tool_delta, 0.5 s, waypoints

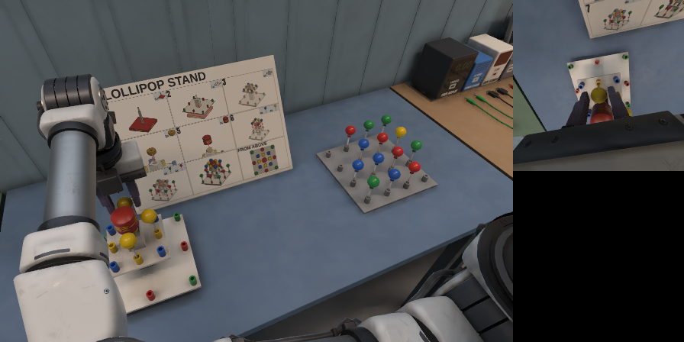R -253 463 370, -3 100 2, 92 2 40, 35. Base. Camera 636, -1 72 70, 100 2 0

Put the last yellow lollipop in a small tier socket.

R501508475499500499500 B500500500
